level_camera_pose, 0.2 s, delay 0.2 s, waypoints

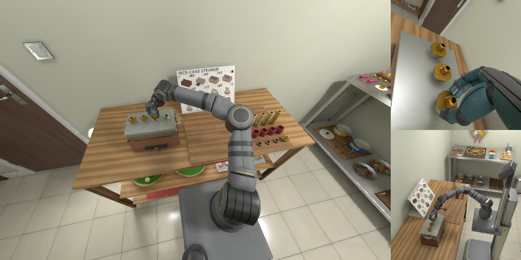R -220 504 499, 1 100 -1, -84 1 55, 30, tips 13 18 105, 20 61 105, 5 61 105. Base. Camera 710, 0 79 62, 100 0 0
R445626375501600499416501555030t500500500i500500500m500500500 B500500500

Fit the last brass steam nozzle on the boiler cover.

R447620376501600499416501555031t500499500
